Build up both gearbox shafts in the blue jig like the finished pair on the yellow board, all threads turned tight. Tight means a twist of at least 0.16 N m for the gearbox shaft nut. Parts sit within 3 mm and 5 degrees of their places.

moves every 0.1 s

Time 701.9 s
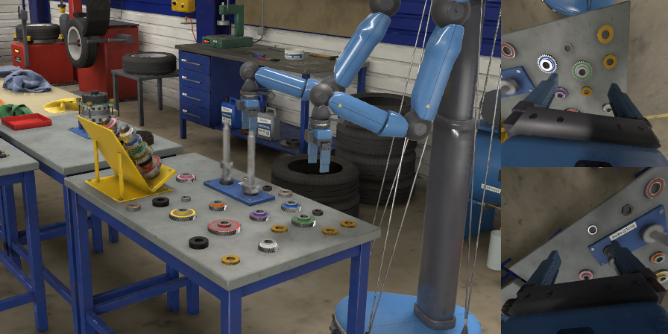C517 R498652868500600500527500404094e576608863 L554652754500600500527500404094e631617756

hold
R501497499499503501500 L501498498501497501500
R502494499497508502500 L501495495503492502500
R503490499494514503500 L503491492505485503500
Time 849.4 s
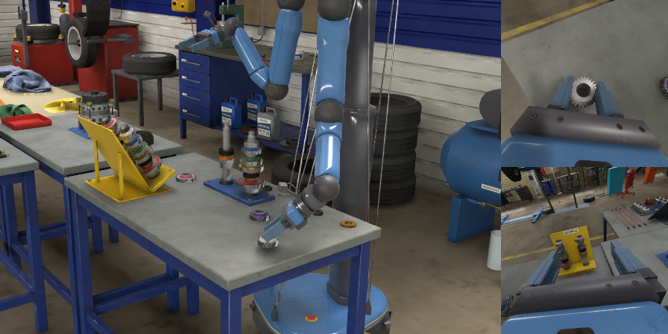C517 R433577910421531447445500583094e525618912 L511688701427567510513500599043e562611765

L484476519500508500500
L477475527500511501500
L472475533500512501500
L470476536500512501500
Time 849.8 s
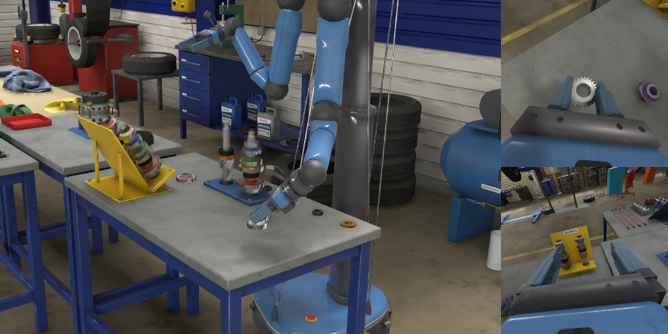C517 R433577910421531447445500583094e525618912 L501677711429567521528500596043e560614774

L470477537500511501500
L471477538500510501500
L471478539500509500500
L471479539501509500500
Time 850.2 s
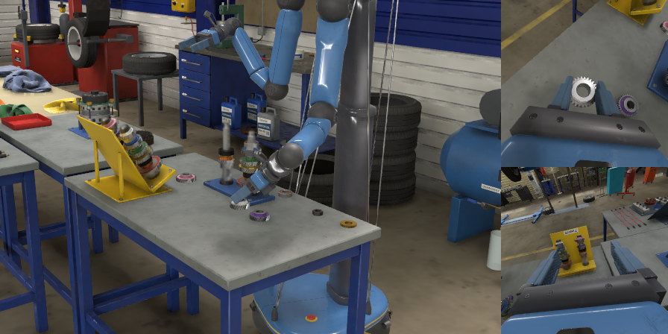C517 R433577910421531447445500583094e525618912 L488668728433568531542500591043e559616782

L471479538501508501500
L471479538500507501500
L471479539500507501500
L472478539501506501500
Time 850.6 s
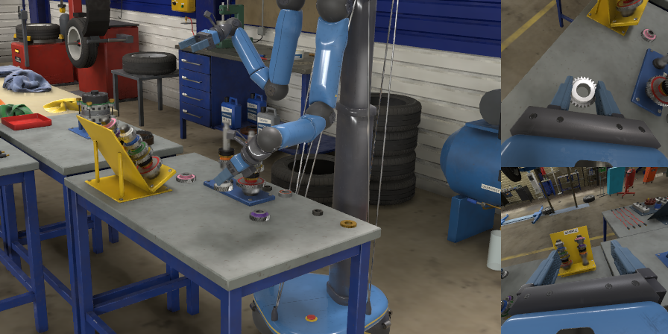C517 R433577910421531447445500583094e525618912 L475659745437567539553500585043e558617788

L472478539501505500500
L473479539500505500500
L473478538500504501500
L473478538500503501500
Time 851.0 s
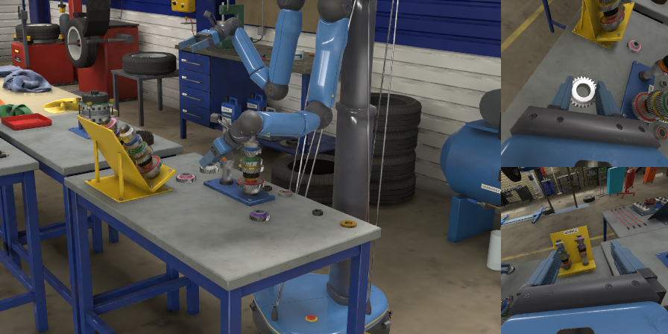C517 R433577910421531447445500583094e525618912 L462650762440568543559500581043e556618791

L473478539500503501500
L473478539
L473477539
L473477539
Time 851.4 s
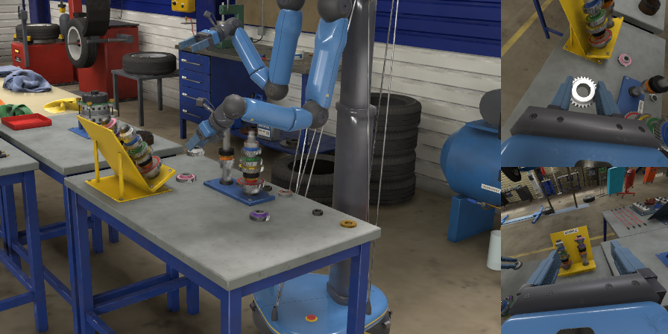C517 R433577910421531447445500583094e525618912 L450641780441567545561500579043e553617793

L474477539
L474478539501499500500
L474478538501498500500
L474477539500497501500
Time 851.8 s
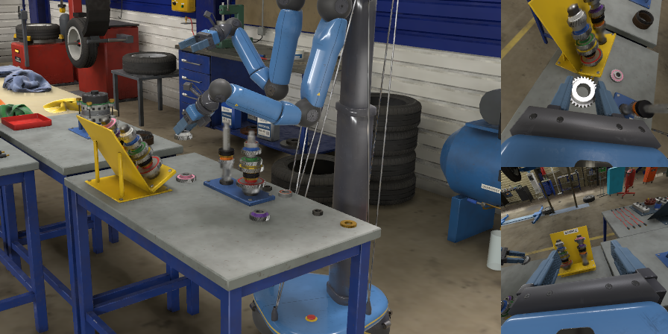C517 R433577910421531447445500583094e525618912 L438632797441567544560500580043e546616794

L475477539500496501500
L476477539500495500500
L478478536500495500500
L481481532500495500500
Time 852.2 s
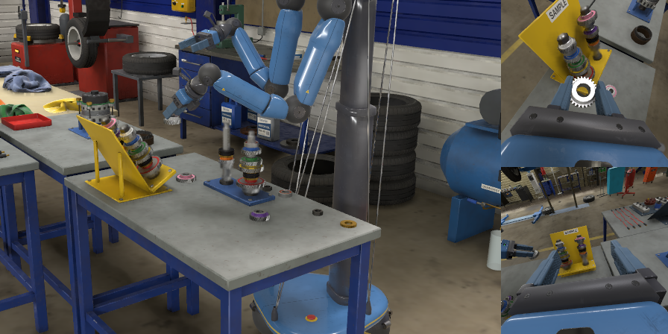C517 R433577910421531447445500583094e525618912 L427622814438568540554500584043e537614798

L485485525501495501500
L489488519501496501500
L493492512
L496494506500499500500
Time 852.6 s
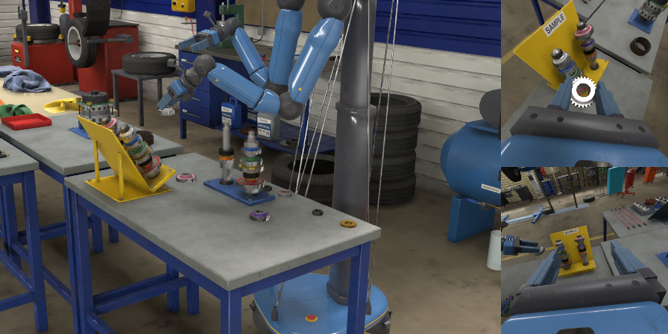C517 R433577910421531447445500583094e525618912 L422618823435567536549500587043e532612801

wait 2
L501499500
hold
B499500501
B493499506
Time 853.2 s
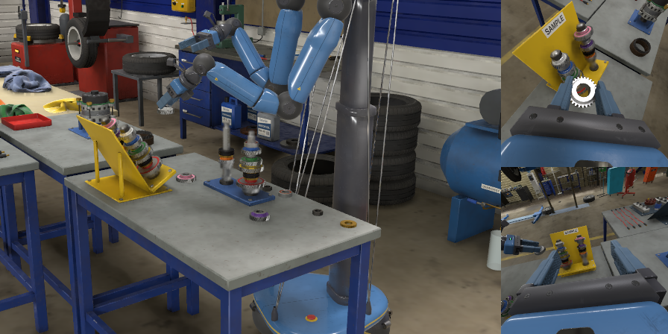C517 R433577910421531447445500583094e525618912 L421617823435567536548500587043e532612801

B483496516
B470493527
B459490537
B450488545
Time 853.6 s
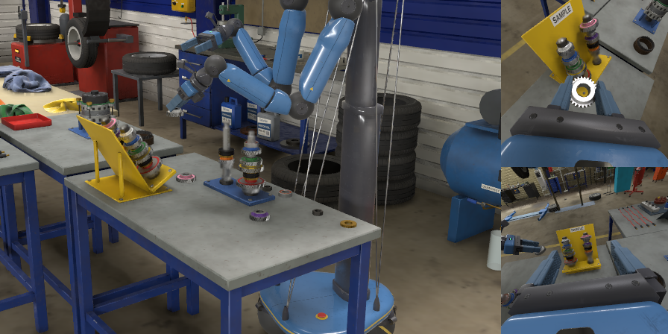C517 R438578905425532442438500579094e532618914 L433618817433567531542499591043e547612804

B444486551
B440485554
B439484556
B441484555
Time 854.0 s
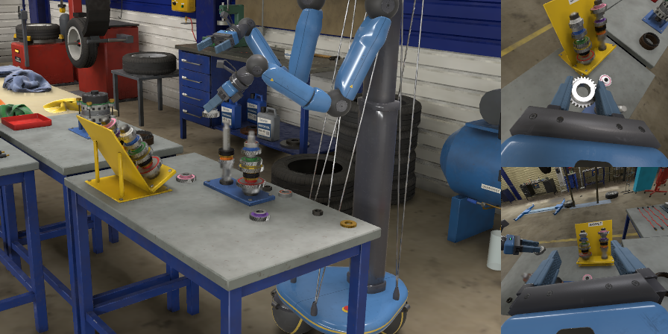C517 R457577898436531430427500568094e546618921 L466617810428567520526500596043e578612815

B446485551
B452487545
B460490538
B470493528
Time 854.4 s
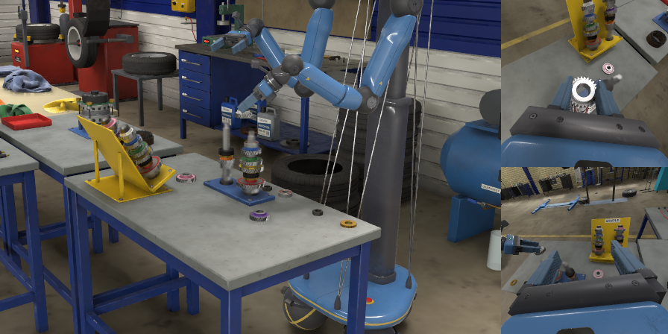C517 R472577894446531422418500557094e556618929 L493617809426567509513500599043e603612829

B481496517
B493499507
hold
hold
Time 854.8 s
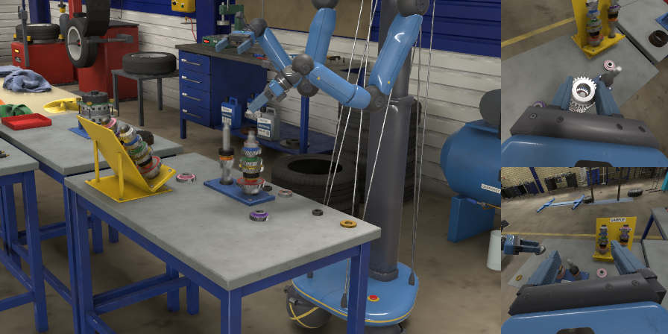C517 R475577893448531420416500554094e558618931 L499617809426567507509500600043e609612832

hold
hold
hold
hold
